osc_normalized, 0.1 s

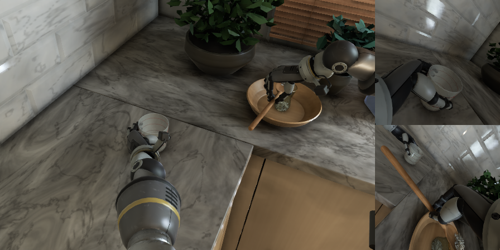R 520 -497 125, 11 -10 -99, 99 -3 12, 4, tips 14 26 104, 17 44 106, 2 42 104, -12 56 103, -24 62 92. L 781 -303 52, -8 -91 -40, -100 9 -1, 73, tips 13 4 104, 18 -83 105, 3 -81 105, -10 -79 102, -23 -77 91. Camera 478 251 657, 26 -69 -67, -92 -40 5

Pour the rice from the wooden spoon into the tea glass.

[0.000, -0.006, 0.025, 0.068, -0.013, -0.001, 1.00, 0.000, 0.000, 0.000, 0.000, 0.000, 0.000, 0.000, 0.000, 0.000, 0.000, 0.000, 0.000, 0.000, 0.000, 0.000, 0.000, 0.000, 0.000, 0.000, 0.000, 0.000, -1.00, 0.000, 0.022, -0.003, 0.000, -0.012, 0.000, 0.000, -0.021, 0.000, 0.000, -0.021, 0.000, 0.001, -0.016, -0.010]
